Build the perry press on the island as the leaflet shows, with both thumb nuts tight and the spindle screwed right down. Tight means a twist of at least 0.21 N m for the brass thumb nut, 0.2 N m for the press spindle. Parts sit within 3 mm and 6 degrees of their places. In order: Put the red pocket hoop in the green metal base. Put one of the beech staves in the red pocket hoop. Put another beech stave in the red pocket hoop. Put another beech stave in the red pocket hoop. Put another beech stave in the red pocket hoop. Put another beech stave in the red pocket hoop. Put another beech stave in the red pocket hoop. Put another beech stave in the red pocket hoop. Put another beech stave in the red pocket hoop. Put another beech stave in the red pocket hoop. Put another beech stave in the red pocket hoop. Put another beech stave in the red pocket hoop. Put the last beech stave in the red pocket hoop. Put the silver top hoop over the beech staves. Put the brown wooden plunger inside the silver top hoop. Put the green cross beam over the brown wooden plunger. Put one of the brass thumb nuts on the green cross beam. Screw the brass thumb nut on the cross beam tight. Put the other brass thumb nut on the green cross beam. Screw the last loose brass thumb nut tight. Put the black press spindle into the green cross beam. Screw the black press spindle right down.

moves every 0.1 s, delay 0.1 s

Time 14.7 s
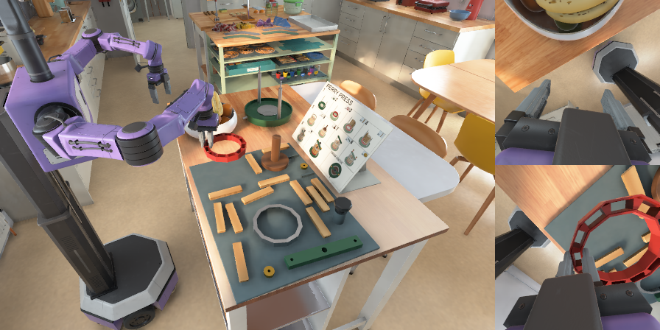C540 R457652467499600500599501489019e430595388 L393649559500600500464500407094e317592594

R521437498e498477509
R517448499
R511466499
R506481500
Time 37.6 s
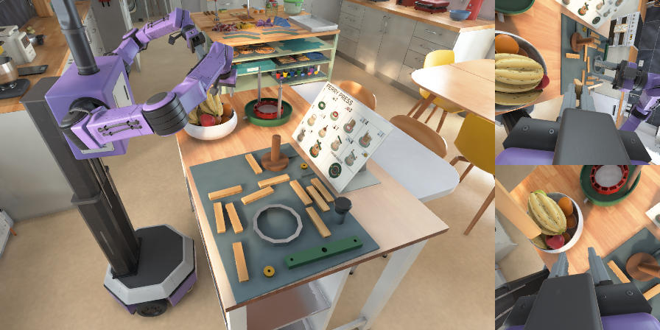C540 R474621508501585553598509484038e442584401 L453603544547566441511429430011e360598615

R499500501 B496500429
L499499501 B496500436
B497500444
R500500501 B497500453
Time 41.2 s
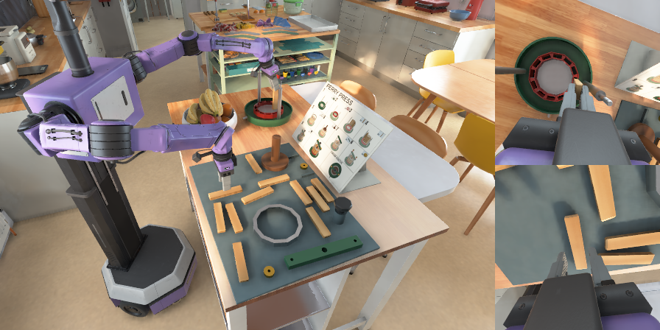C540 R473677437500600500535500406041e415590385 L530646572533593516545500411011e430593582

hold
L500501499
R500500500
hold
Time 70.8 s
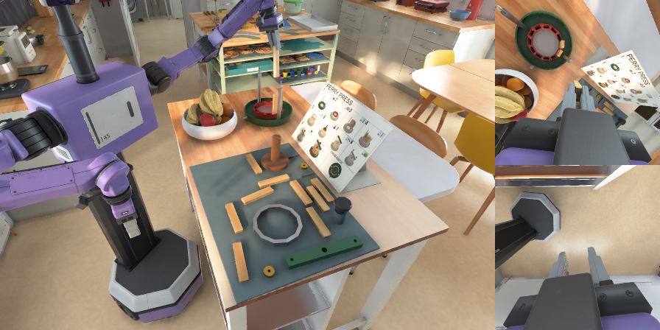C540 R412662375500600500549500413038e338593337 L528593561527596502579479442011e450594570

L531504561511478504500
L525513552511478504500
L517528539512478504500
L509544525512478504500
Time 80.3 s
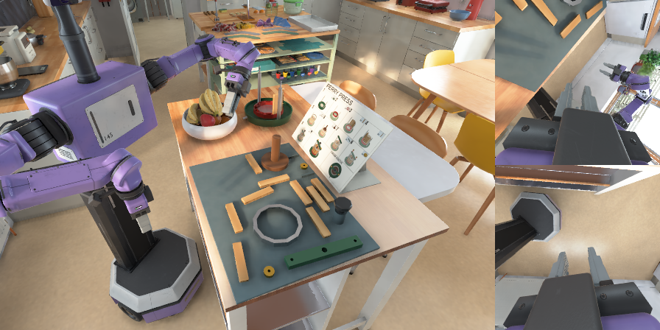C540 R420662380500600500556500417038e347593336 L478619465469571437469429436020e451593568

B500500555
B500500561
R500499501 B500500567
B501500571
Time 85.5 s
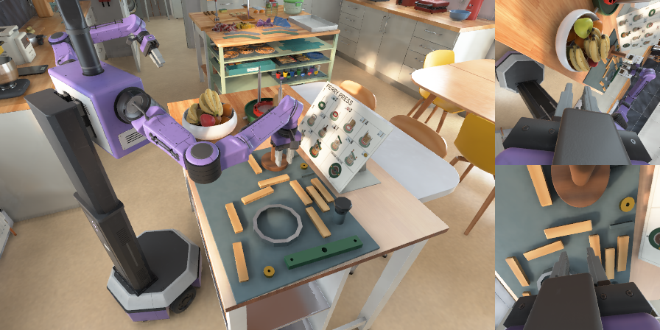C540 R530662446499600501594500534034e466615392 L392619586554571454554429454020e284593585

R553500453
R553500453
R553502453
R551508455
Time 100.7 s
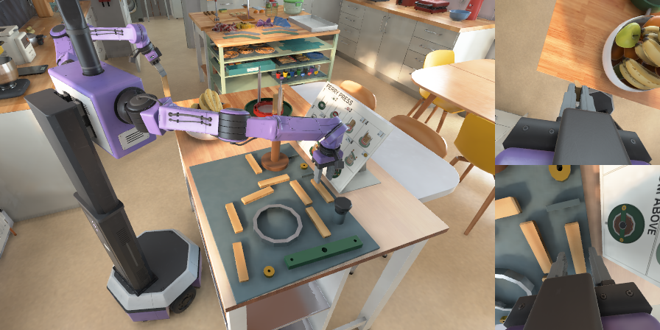C540 R565677442500600500594500534041e485605423 L391633591533593517546500411011e288586585

R498518498
R499526499500501500500
R499528499
R500524499
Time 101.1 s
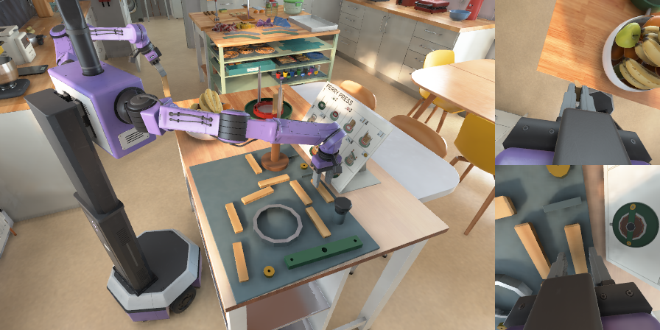C540 R565684442500600500595500533041e485606424 L390633591533593517546500411011e288586585

R500515500
hold
hold
hold
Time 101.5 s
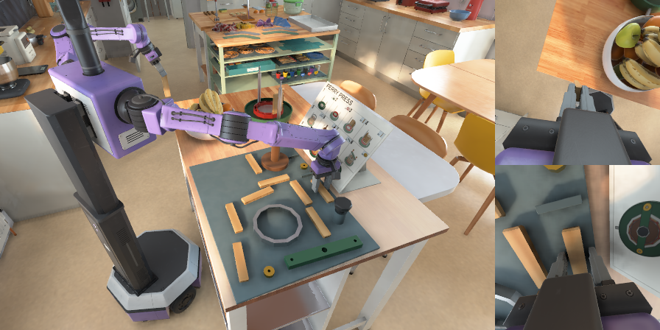C540 R565689442500600500595500532041e486609426 L391633591533593517546500411011e288586585

R500500500500500500460
hold
hold
hold
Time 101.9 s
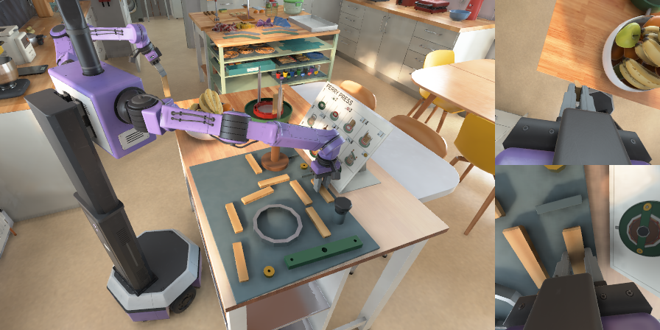C540 R565689442500600500595500532026e486609426 L390633591533593517546500411011e288586585

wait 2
R500493500 L496492502
R499483501 L492482506
R494465504501499500500 L484465512
R487450509503498502500 L477451517
R476442518505496503500 L473443519500501500500
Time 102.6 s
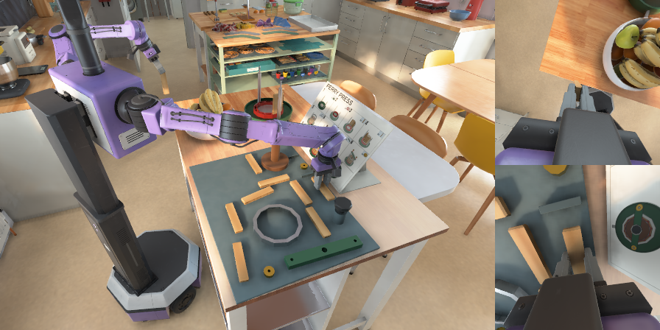C540 R565684442500600500595500533026e485606424 L389628592533593517546500411011e286586584

R468442525507495505500 L473442519
R461444531509493506500 L475446518
R459446534510492508500 L477450517e496496496
R457448535510492508500 L481457515
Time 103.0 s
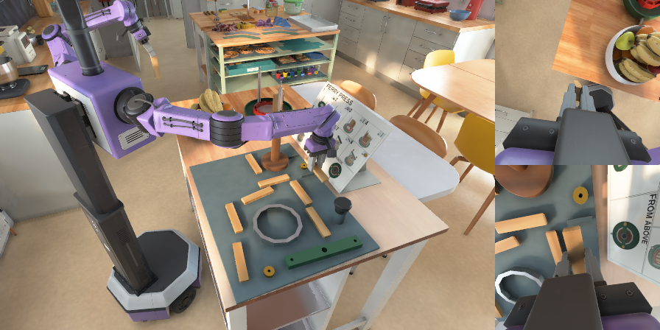C540 R555665449497600507593501537026e481602412 L380609599534593517545500411011e282585581

R455449536510492508500 L484465512
R451455539510492509500 L490477508
R448462542512491509500 L494487504
R444476544512490510500 L498494502501500500500
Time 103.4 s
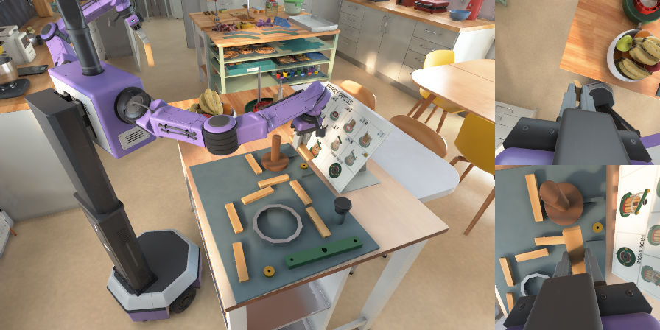C540 R541648461488598518589503546026e477602406 L374597603533593516545500411011e282583580

R443487546513489510500
R441494546513489511500
R441497547514490510500 L500500500
R441497546514490510500
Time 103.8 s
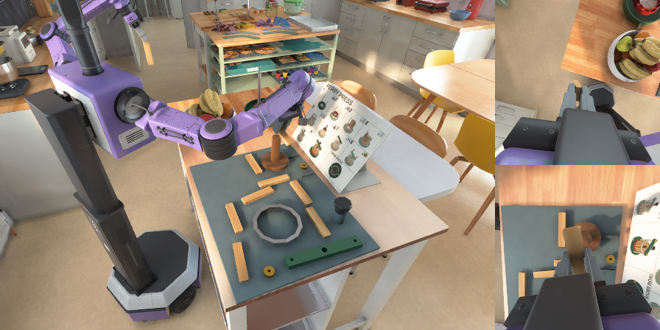C540 R522642476475592529582505556026e476604403 L374595603533593517545500411011e282583580

R441497546514490510500
R441497546514490510500
R442499545514490510500
R443506544513490510500
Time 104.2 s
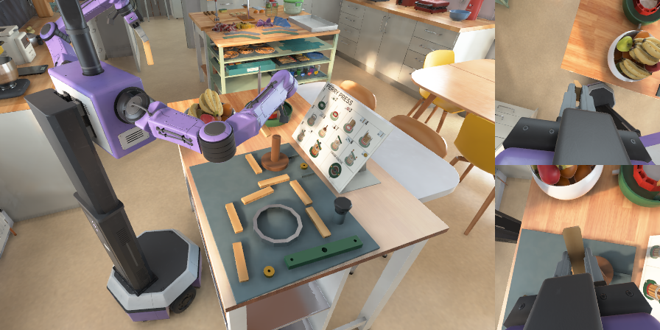C540 R503641492462584539575504566026e475605403 L373595603533593517545500411011e282583580

R448513541512491509500
R458519532510493507500
R471519522507495505500
R485514511
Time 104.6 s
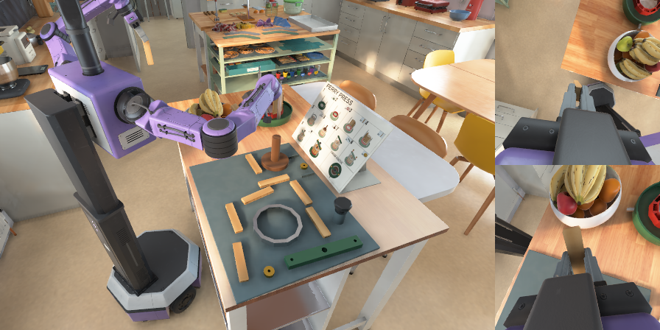C540 R485644505449574545567501574026e477604405 L373595603533593517545500411011e282583580

hold
hold
hold
hold
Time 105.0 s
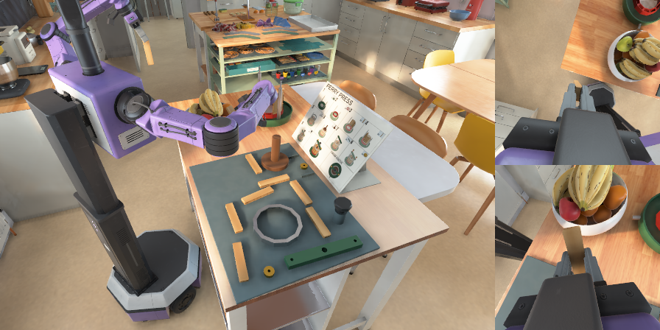C540 R481648508447571546565500576026e478603406 L373595603533593517545500411011e282583580

B500500499
B500500495
B500500490
R500500500 B500500484
R500500500501500500500 B500500478
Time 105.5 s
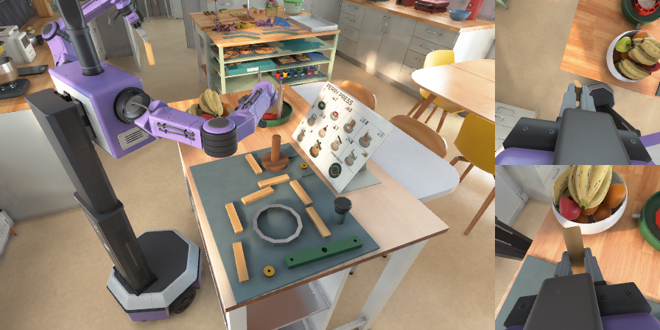C540 R482648506447571547567500575026e477603405 L376595603534593517543500410011e283583581

R500500499 B500500473
B500500468
L501500499 B500500463
B500500457
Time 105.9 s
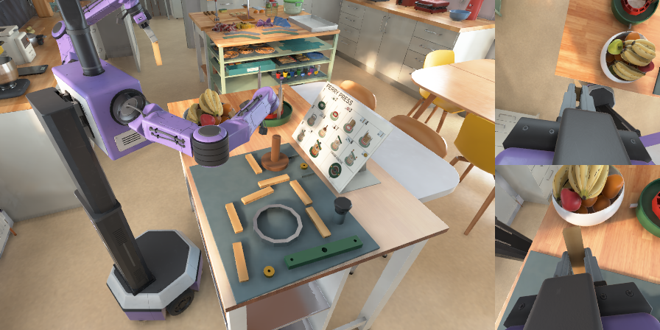C540 R484648496451571551572500569026e472604396 L386595601535593514536500407011e291583586

B500500452
B500500448
B500500444
R500500499 B500500439
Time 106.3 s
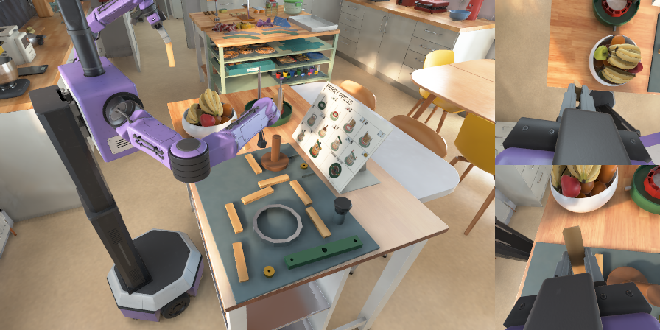C540 R487648478459571558581500558026e460604381 L405595596537593509523500403011e307583594

B500500435
R500500499500501500500 B500500431
B500500428
B500500424
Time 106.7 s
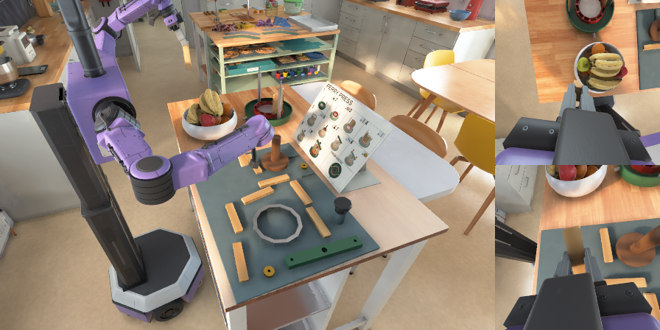C540 R486648453471571564591500541026e442604364 L427595585538593502504500400011e331583601

L501499499 B500500422
B500500419
B500500417
B500500414
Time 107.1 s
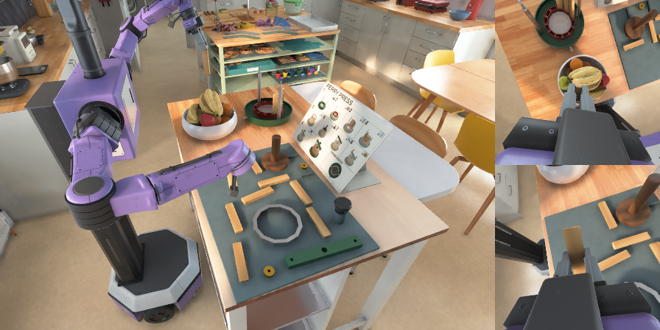C540 R479648424486571569598500519026e416604348 L452595566537593493481500402011e361582604

B500500412
R499499499 L499500500 B500500410
B500500410
B500500409
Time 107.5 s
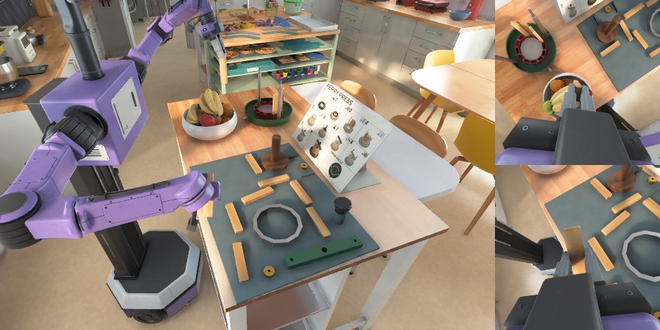C540 R463648395504571571600500494026e384604337 L472595539534593484457500410011e394582599

B500500409
B500500408
B500500409
B500500409
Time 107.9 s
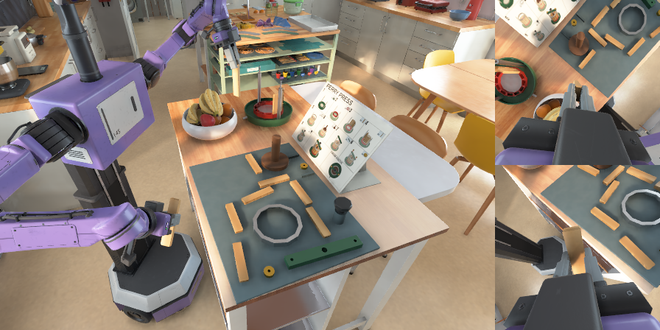C540 R440648370523571567595500468026e348604335 L486595507529593476435500424011e425583585

B500500410
B500500411
B500500413
R500500501 B500500415
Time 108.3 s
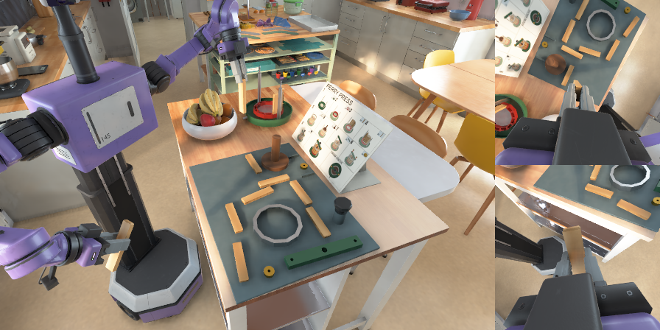C540 R411648353539571559584500445026e313604342 L491595473522593469418500443011e452583564

B500500417
B500500420
B500500423
B500500427
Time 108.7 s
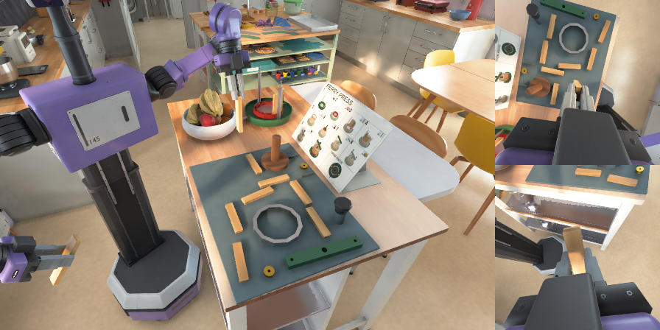C540 R382648344552571548569500427026e284604356 L488595441514593465407500464011e472583538

B500500430
B500500434
B500500437
B500500442
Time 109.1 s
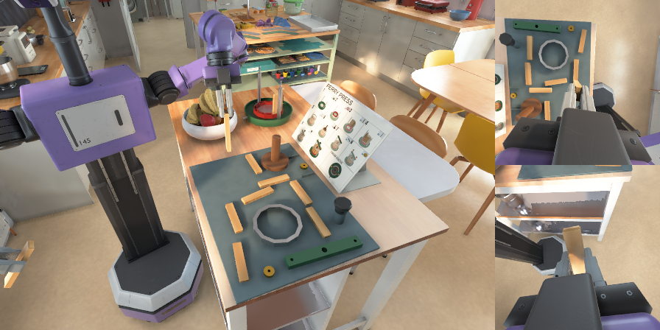C540 R357648341560571537553500415026e262604373 L479595416507593463401500483011e483583514

L501500501 B500500446
R501500500 B500500451
B500500455
B500500461
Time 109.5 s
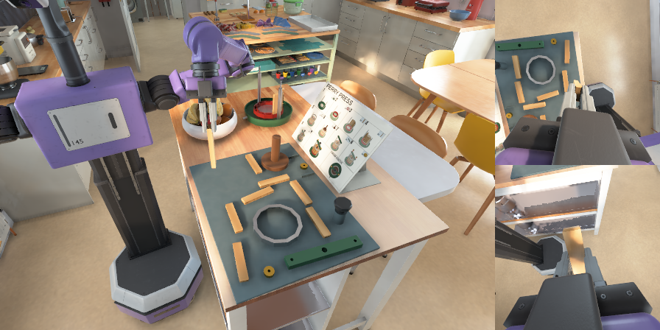C540 R337648343565571528539500408026e248604389 L470595398501593462400500498011e488583493

B500500466
L500499501 B500500471
B500500476
R501499500 B500500482
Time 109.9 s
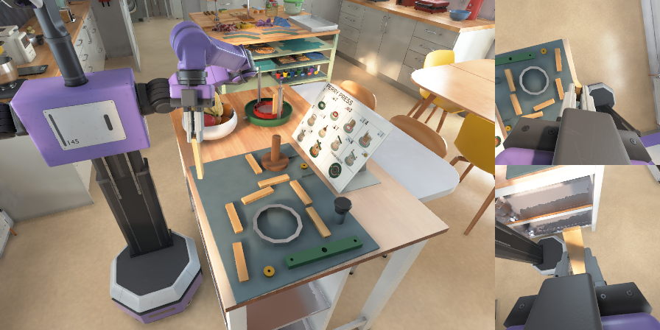C540 R325648345567571521530500405026e240604401 L462595388498593463400500507011e490583480

R502499500500499500500 L501500501 B500500487
B500500493
R501500500
hold
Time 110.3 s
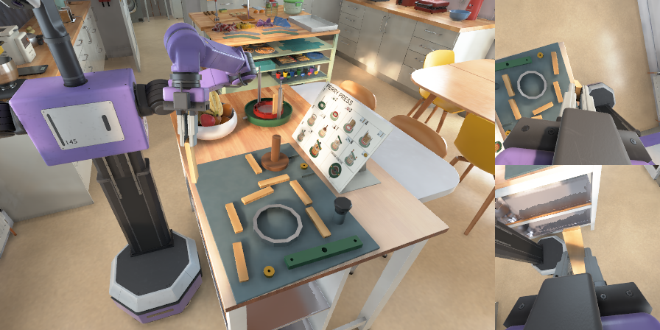C540 R322648346568571520528500404026e238604405 L460595385496593463401500511011e490583475

hold
hold
hold
B494500501
B482500504
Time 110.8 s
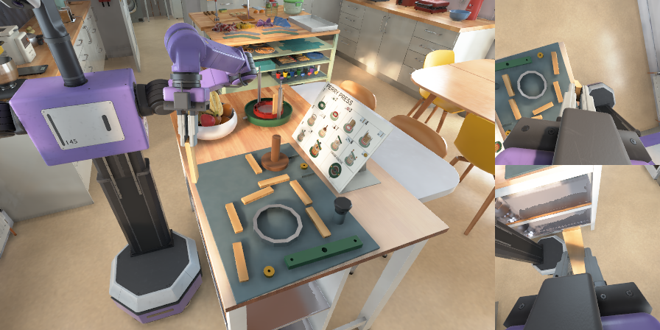C540 R322648346568571520528500404026e238604405 L460595385496593463401500511011e490583475

B468500507
B456500510
B446499512
B439499514
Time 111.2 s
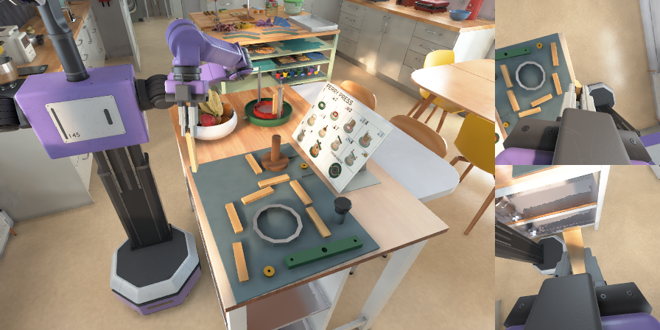C540 R320648358567571521530500405026e235603414 L458596400497593463400500509011e487583488

B435499514
B434499513
B437499514
B443499512
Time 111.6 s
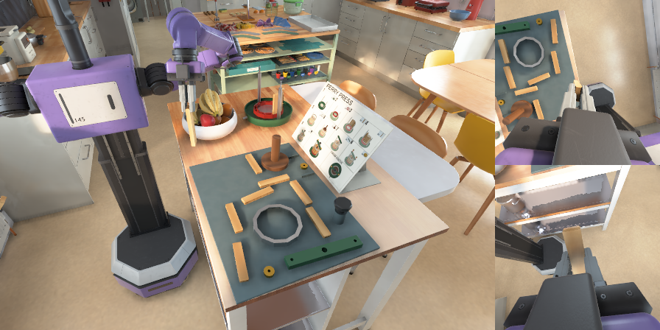C540 R317648383567571524534500406026e230604434 L452595430499593462400500504011e478583518

B452500510
B463500507
B477500505
B491500504
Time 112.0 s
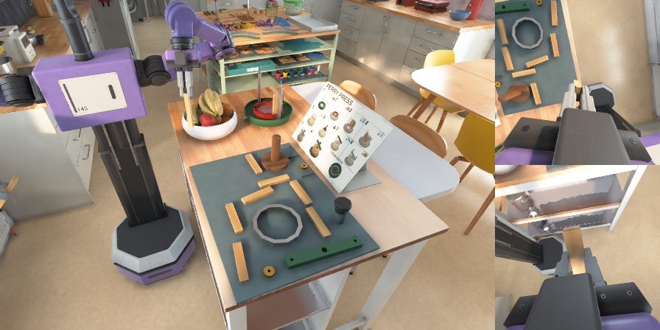C540 R313647400566571525536499407026e225604450 L447595452500592462400501502011e471583541

B499500510
B501500523
R502500499 L502501499 B500500540
L501499504 B500500554
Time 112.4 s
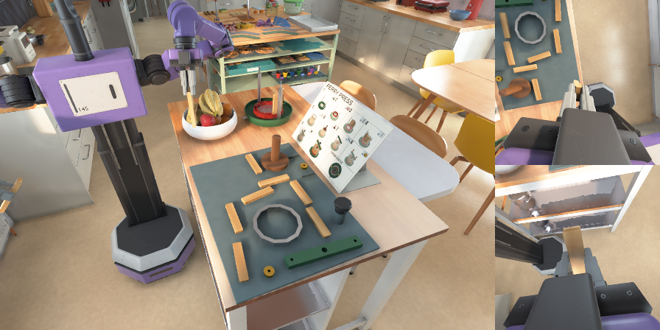C540 R318648399565570529541500409026e226604448 L450596455501593463400500497011e469583547

B500500564
R502499501 L501499503 B500500571
B500500575
B500500575
